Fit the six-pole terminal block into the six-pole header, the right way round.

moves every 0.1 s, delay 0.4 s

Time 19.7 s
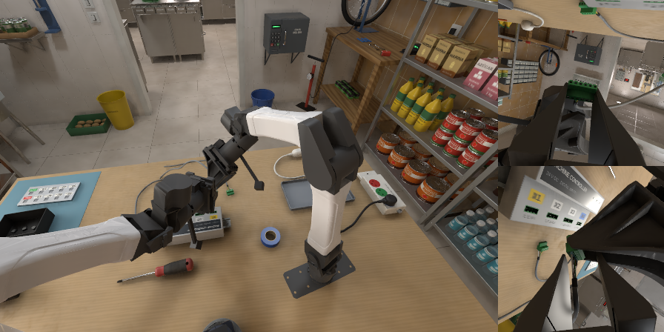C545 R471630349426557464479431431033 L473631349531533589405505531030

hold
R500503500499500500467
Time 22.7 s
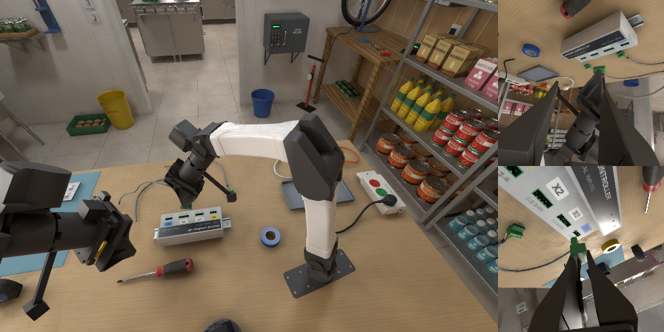C545 R450639341441579482506481402014 L437611298541576550423500564050

R499506500
hold
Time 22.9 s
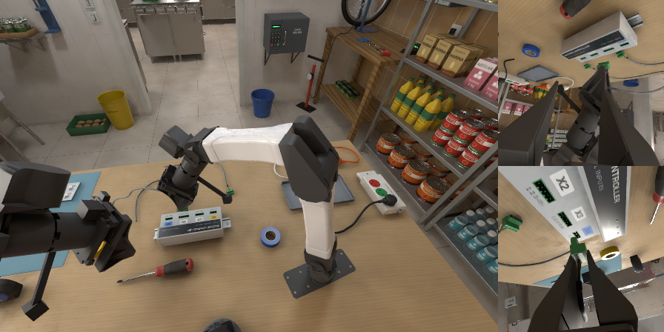C545 R448641340442580486510490401014 L437611298541576550423500563050

hold
hold
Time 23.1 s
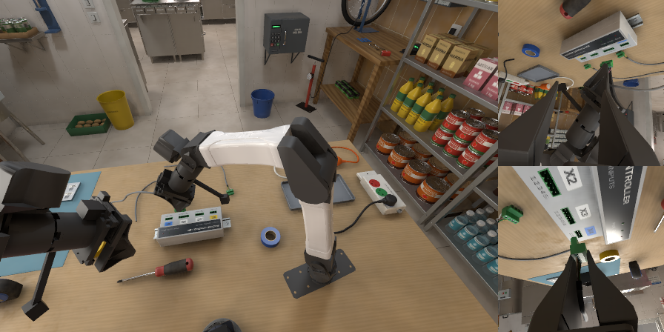C545 R447642341443581490515499401014 L437611298541576550423500563050

hold
hold
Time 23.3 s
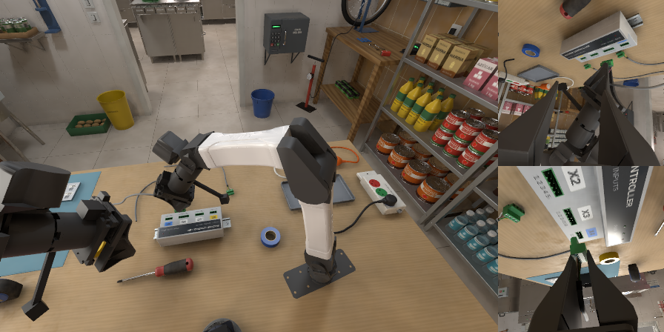C545 R447642341443582491516500401014 L437611298541576550423500563050

R500506500
R500508501500499500500
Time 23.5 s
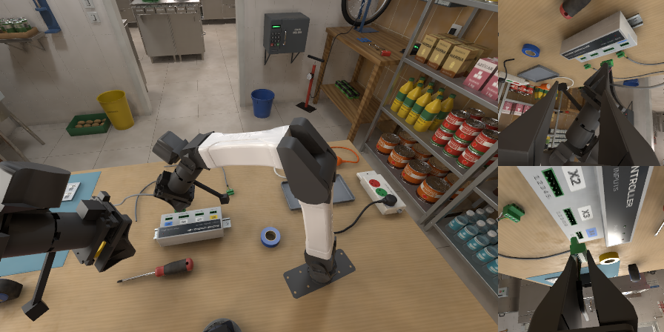C545 R447642341443582491516499401014 L437611298541576550423500563050

R500510502500498500500
R500511502500497501500
R501513503501496501500
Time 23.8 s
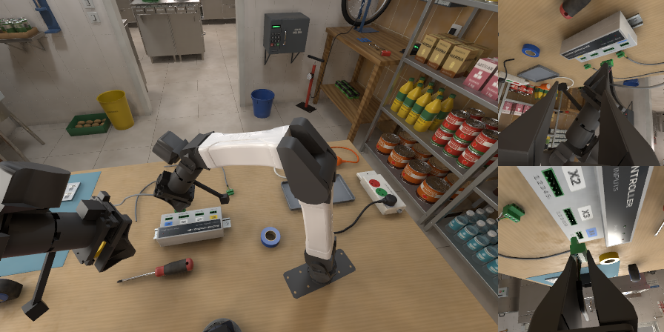C545 R447642341443582491516499401014 L437611298541576550423500563050

R501515503501496501500
R500515502500497501500
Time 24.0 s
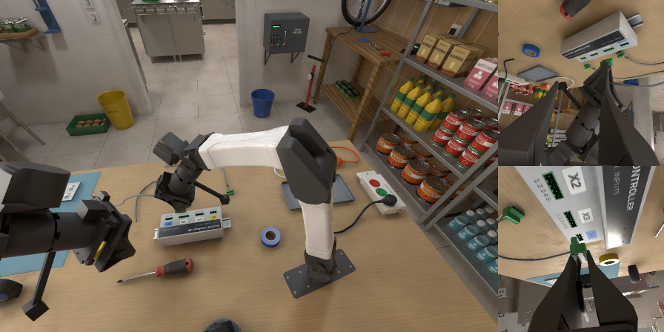C545 R447643341443582490516500401014 L437611298541576550423500563050

R500515501500498501500
R500514501
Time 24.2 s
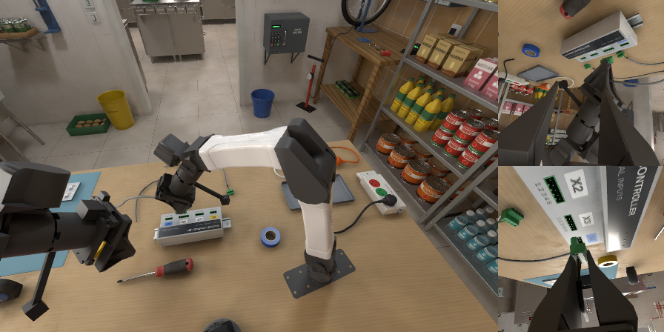C545 R447645341443581490518500402014 L437611298541576550423500563050

R500513500
R499510500
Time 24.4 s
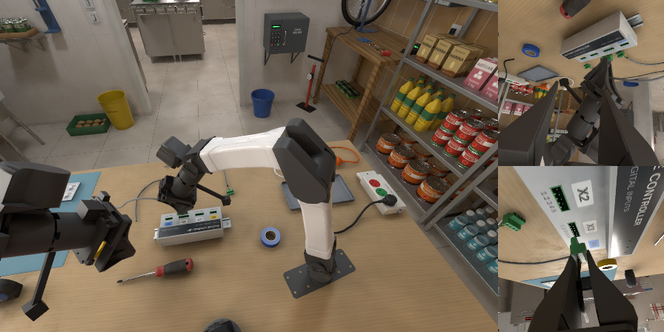C545 R447648342443581489520501402014 L437611298541576550423500563050

R500508500499499500500
R500507500
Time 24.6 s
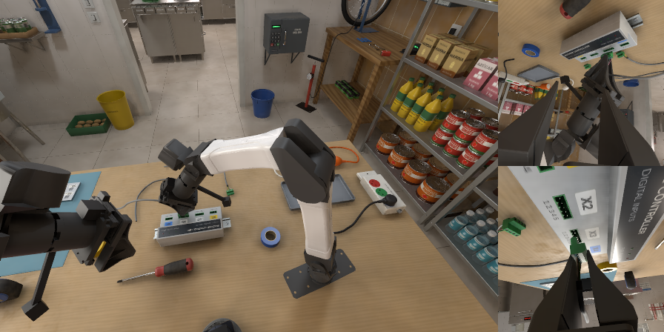C545 R447649342442581489521501402014 L437611298541576550423500563050

hold
hold
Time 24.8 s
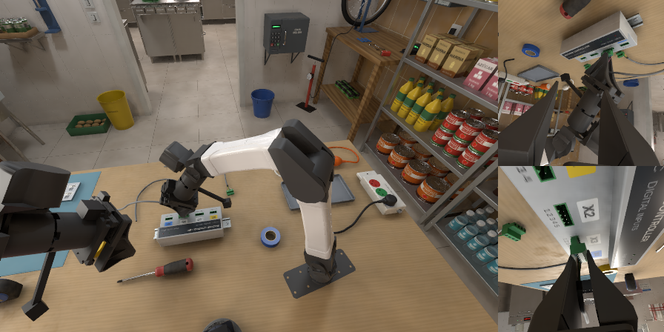C545 R447651342442581489521502402014 L437611298541576550423500563050

R502511494498499498500
R503515488497498497500
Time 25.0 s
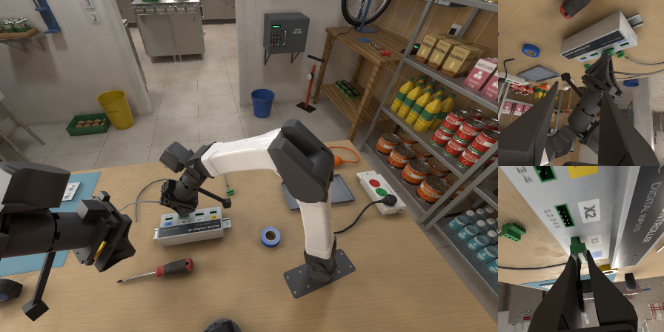C545 R447651342442581489521502402014 L437611298541576550423500563050

R504517485496497496500
R505518482495497496500
R507521481494497494500
R511524479493497492500
R519532478492498488500
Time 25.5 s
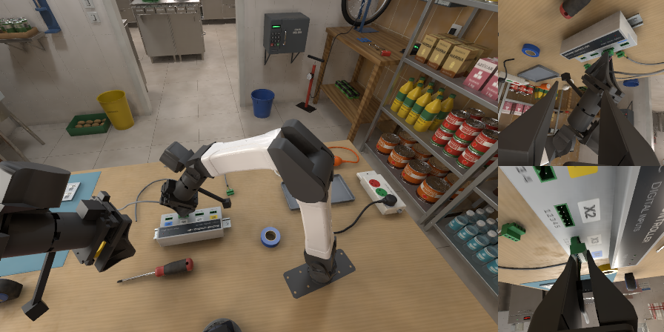C545 R447651341442580488522501402014 L437611298541576550423500563050

R526539478492499484500
R527541478
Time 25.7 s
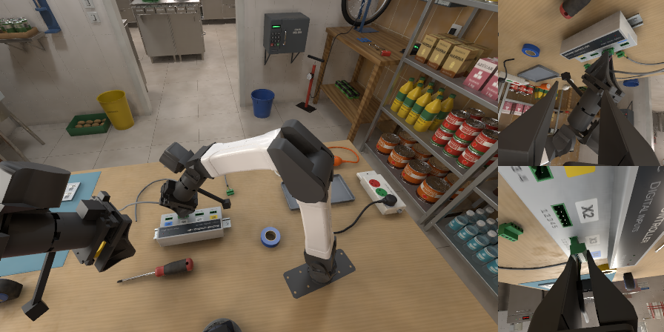C545 R447651341442580488522501402014 L437611298541576550423500563050

hold
R527540478491499484500
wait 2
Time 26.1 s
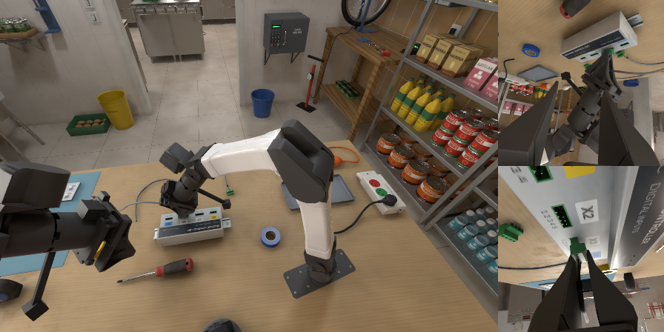C545 R447652341442581488522502402014 L437611298541576550423500563050

R537549483492501479500
R547559487492502475500
R553569487492502471500
R557579485492502468500
R561587485492502466500
R564592486493502465500
R564589485493502465500
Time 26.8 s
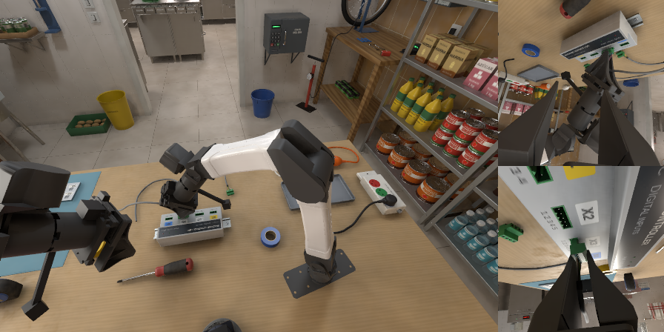C545 R447652341442581489522502402014 L437611298541576550423500563050

hold
hold
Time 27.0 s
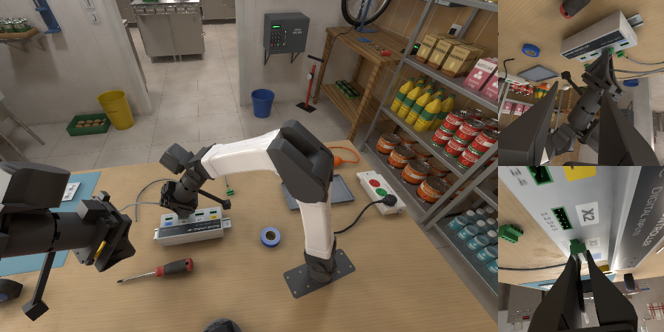C545 R447653341443581489522502402014 L437611298541576550423500563050

R571594484493502462500
R577600482493502459500
R581603482492502458500
R584605482492502457500
R583604480492502457500
R500500501500500500500 L500500500500500500500
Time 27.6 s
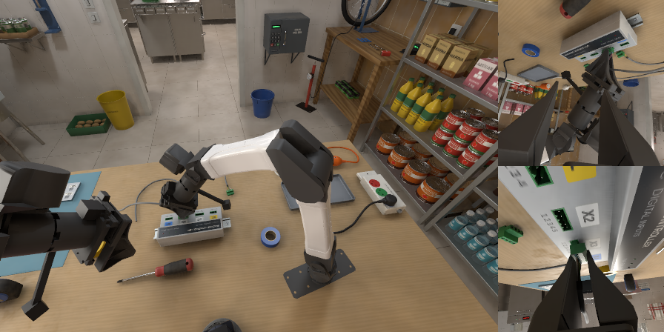C545 R448655341444582488522501402014 L437611298541576550423500563050

R501501501
hold
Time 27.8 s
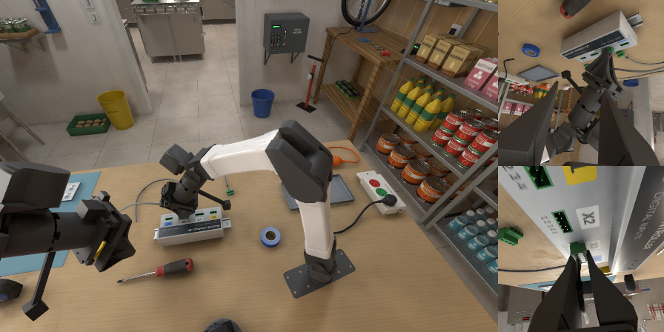C545 R448656341445582488522501402014 L437611298541576550423500563050

hold
hold
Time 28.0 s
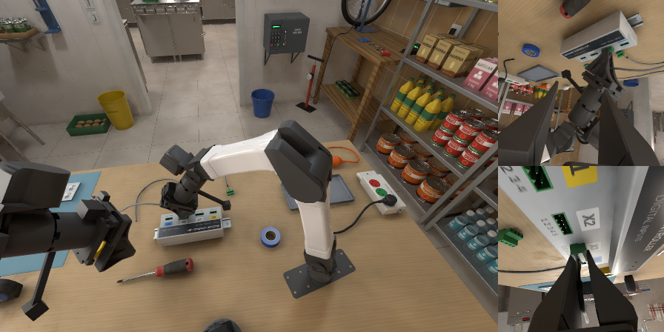C545 R448655341444582488522501402014 L437611298541576550423500564050

R500503502501500500500
R493494504502500504500
R486484505504499508500
R481475507505499511500
R480473509505499512500
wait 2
R493489505503500505500
R504503503500501500520
R505505502500501499500
R504504502
R504504499
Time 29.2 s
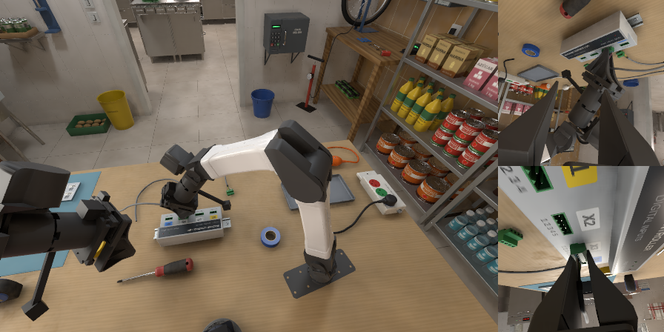C545 R447653341442580488521501402014 L437611298541576550423500563050

hold
R508502499499500498500
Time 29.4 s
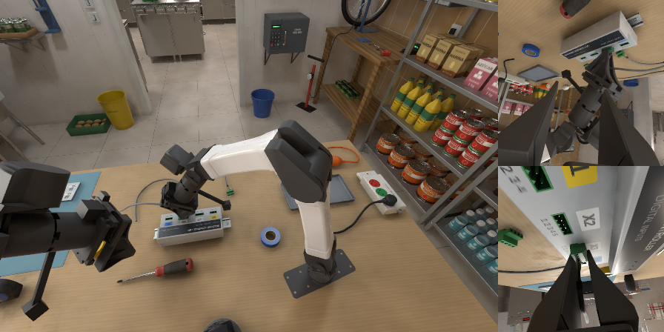C545 R447653342442581488521501402025 L437611298541576550423500563050

R513499499
R520491499499500500500
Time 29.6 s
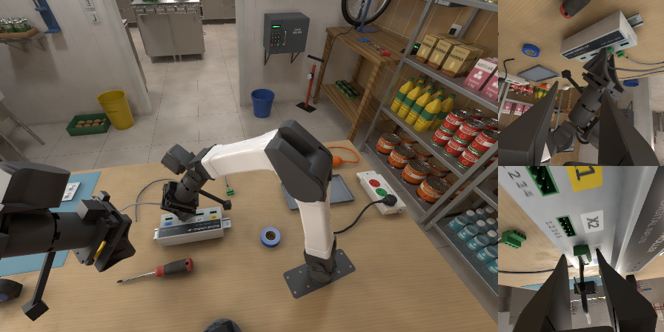C545 R447653342442581489521501402034 L437611298541576550423500564050

R526482500498500502511
R530473500499499504500
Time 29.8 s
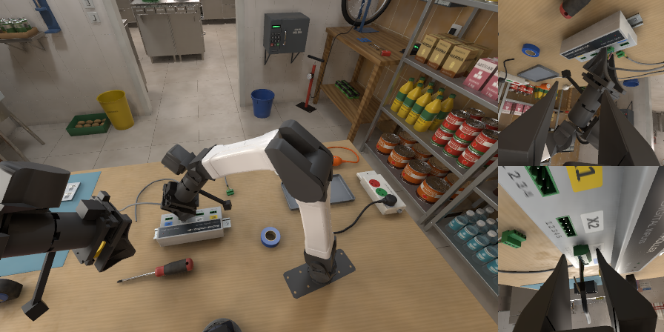C545 R447653342441580489521502402034 L437611298541576550423500564050

R533471499499499505537
R537473497499499505500
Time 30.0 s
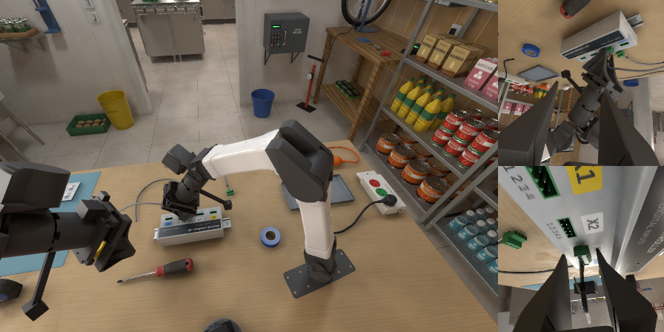C545 R449653342442581489520501402034 L437611298541576550423500563050

R540476497498500505500
R537480496498500504500
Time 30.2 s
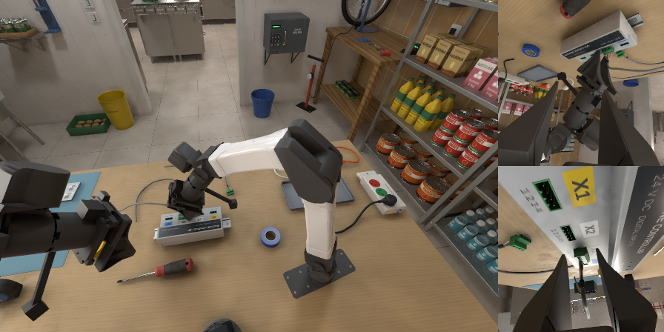C545 R455649343441580488520500402045 L437611298541576550423500563050

R531483496498499503500
R523487497498499502500
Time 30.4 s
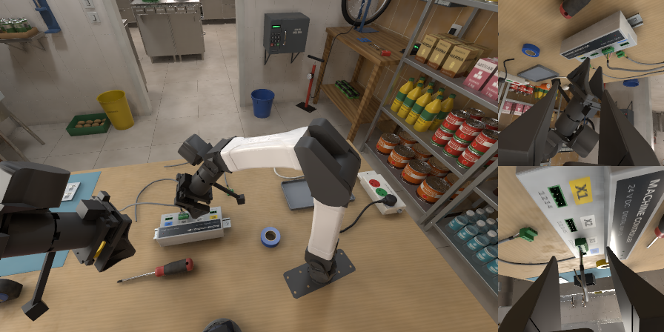C545 R459645343439578488521501402067 L437611298541576550423500564050

R516491497499499502500
R509496497
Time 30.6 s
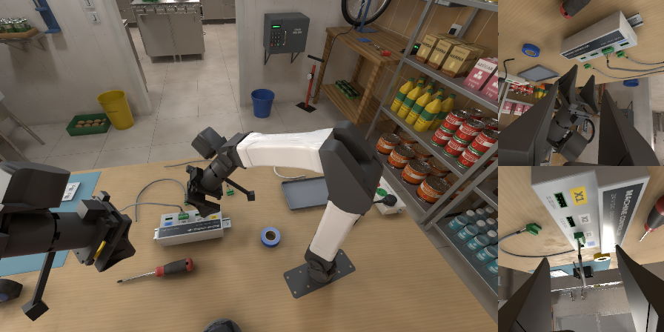C545 R468639343435575488520501402075 L437611298541576550423500563050

hold
R503500498
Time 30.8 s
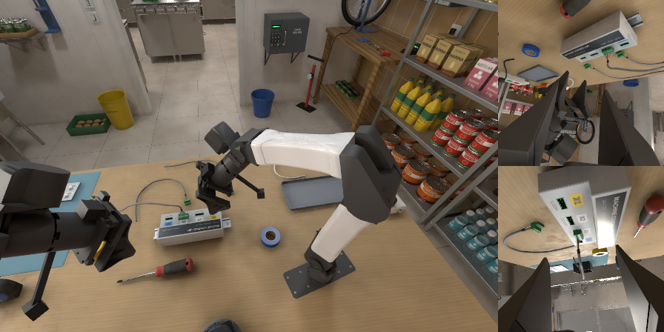C545 R473635343434574487520501402075 L437611298541576550423500564050

hold
hold
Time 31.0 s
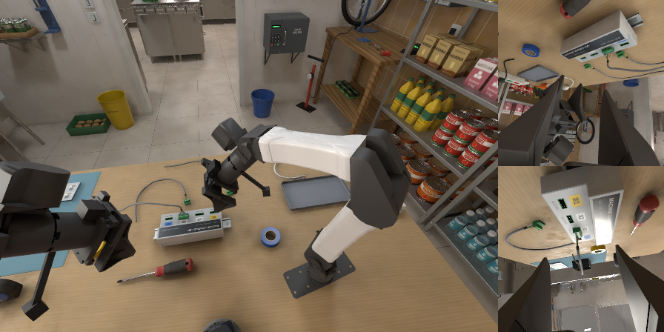C545 R476634342433573487521501402075 L437611298541576550423500563050

hold
hold
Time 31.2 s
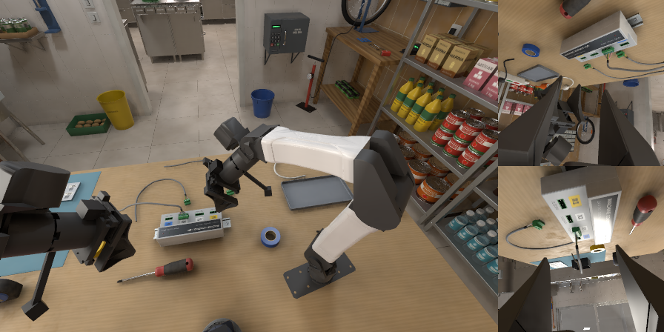C545 R476634342433573487521501402075 L437611298541576550423500563050

hold
hold
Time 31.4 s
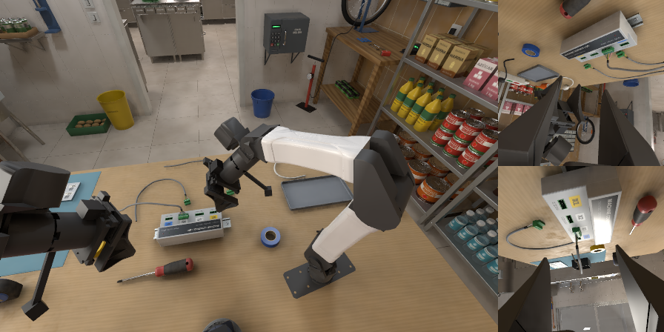C545 R476634343433573487521501402075 L437611298541576550423500563050

hold
hold
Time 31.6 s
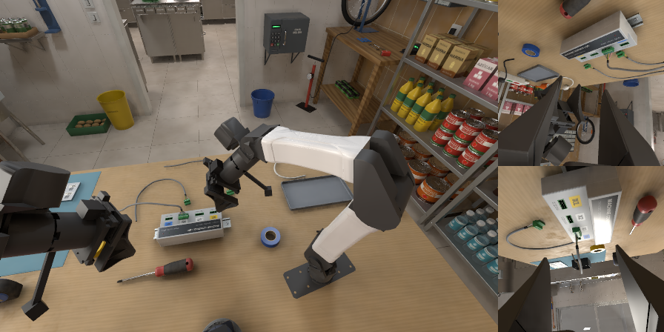C545 R476634343433573487521501402075 L437611298541576550423500563050

hold
hold
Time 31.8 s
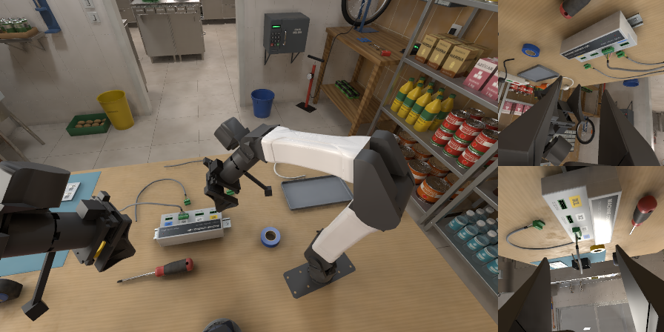C545 R476634343433573487521501402075 L437611298541576550423500563050

done
